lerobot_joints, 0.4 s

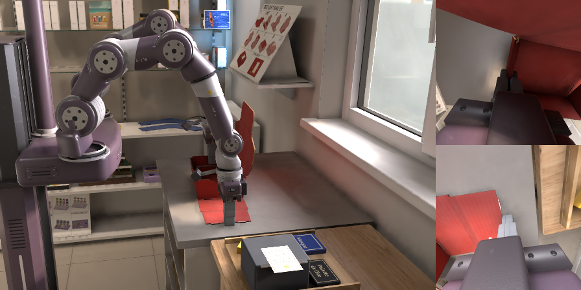R joints 10 31 37 89 -9 22 1, 432 -271 13, 0 -6 -100, -5 -100 6, 0. L joints -15 38 12 103 -1 25 13, 452 89 61, 4 0 -100, -5 -100 0, 9. Torso joints 688. Base. Camera 178 -1360 598, 19 93 -31, 98 -20 1
{"right_j1.pos": 10.4, "right_j2.pos": 31.2, "right_j3.pos": 37.3, "right_j4.pos": 89.2, "right_j5.pos": -9.2, "right_j6.pos": 21.6, "right_j7.pos": 1.0, "right_grip.pos": 0, "left_j1.pos": -14.5, "left_j2.pos": 38.3, "left_j3.pos": 12.3, "left_j4.pos": 102.6, "left_j5.pos": -1.5, "left_j6.pos": 24.6, "left_j7.pos": 13.0, "left_grip.pos": 10, "t1.pos": 688.4, "forward.pos": 0.0, "left.pos": 0.0, "turn_left.pos": 0.0}

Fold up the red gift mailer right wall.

{"right_j1.pos": 10.1, "right_j2.pos": 30.0, "right_j3.pos": 37.0, "right_j4.pos": 90.1, "right_j5.pos": -8.1, "right_j6.pos": 22.1, "right_j7.pos": 0.4, "right_grip.pos": 0, "left_j1.pos": -14.4, "left_j2.pos": 38.8, "left_j3.pos": 12.6, "left_j4.pos": 102.6, "left_j5.pos": -1.0, "left_j6.pos": 24.0, "left_j7.pos": 12.4, "left_grip.pos": 7, "t1.pos": 687.7, "forward.pos": -0.1, "left.pos": 0.1, "turn_left.pos": 0.0}
